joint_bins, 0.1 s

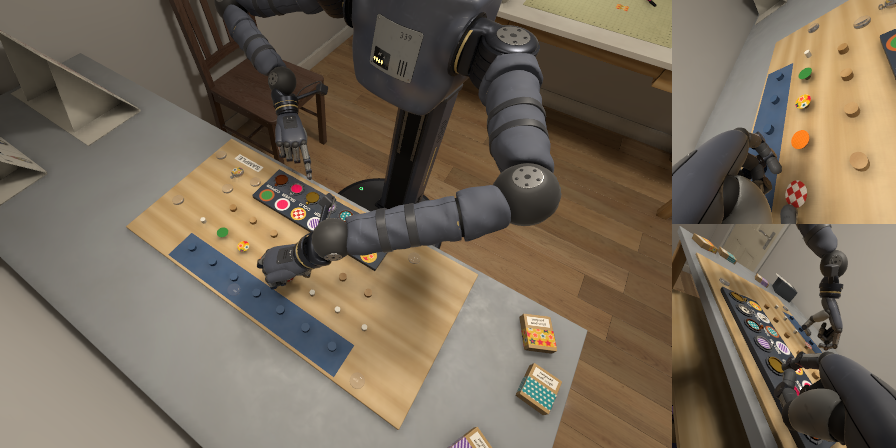R joints 51 67 -89 140 13 -31 48, 358 -89 856, 20 28 -94, 56 75 34, 0, tips 33 78 94, 29 109 122, 5 41 64, -10 37 58, -22 37 55. L joints 89 38 -108 85 96 -34 -8, 606 116 856, 0 0 -100, -61 80 0, 21, tips 17 -22 106, 17 -72 108, 6 -44 74, -10 -40 66, -21 -39 60. Torso joints 664. Base. Camera 785 420 1582, -41 -36 -84, -67 74 1

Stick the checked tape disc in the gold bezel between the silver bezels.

128 128 128 128 128 128 128 0 128 128 128 128 128 128 128 128 128 128 128 128 128 128 128 125 127 128 126 127 130 127 52 128 128 128 128 130 127 128 128 128 128 128 128 128 128 128 128 128 128 128
